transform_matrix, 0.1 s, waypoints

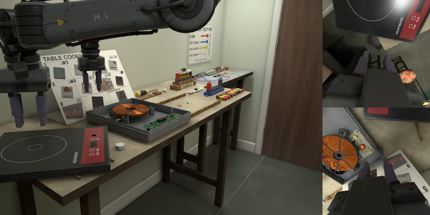R 477 -343 951, 0 0 -100, 95 31 0, 37. L 574 82 977, 0 0 -100, -100 -7 0, 40. Base. Camera 362 690 1195, -15 -94 -30, -99 15 2
right matrix: -0.309 0.951 0.005 0.477 0.951 0.309 -0.004 -0.343 -0.005 0.003 -1.000 0.951; gripper: 0.037
left matrix: 0.073 -0.997 0.000 0.574 -0.997 -0.073 0.001 0.082 -0.001 0.000 -1.000 0.977; gripper: 0.040
base: 0.000 0.000 0.000

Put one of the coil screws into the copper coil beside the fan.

right matrix: -0.355 0.935 0.000 0.451 0.935 0.355 -0.001 -0.360 -0.001 -0.001 -1.000 0.945; gripper: 0.030
left matrix: 0.073 -0.997 0.000 0.573 -0.997 -0.073 0.002 0.082 -0.002 0.000 -1.000 0.977
